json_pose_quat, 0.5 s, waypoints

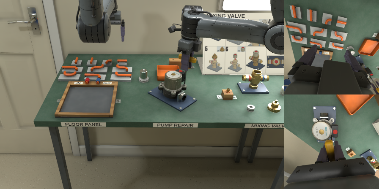R 238 -84 157, 0 1 -100, 83 -56 0, 21. L 450 241 186, 0 0 -100, 0 -100 0, 94. Base. Camera -767 89 701, 83 1 -56, 1 -100 0
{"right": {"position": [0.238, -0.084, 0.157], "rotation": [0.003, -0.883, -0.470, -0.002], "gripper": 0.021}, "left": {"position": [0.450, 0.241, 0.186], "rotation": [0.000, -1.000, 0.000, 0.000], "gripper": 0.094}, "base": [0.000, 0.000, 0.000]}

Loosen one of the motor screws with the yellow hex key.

{"right": {"position": [0.238, -0.084, 0.151], "gripper": 0.015}}
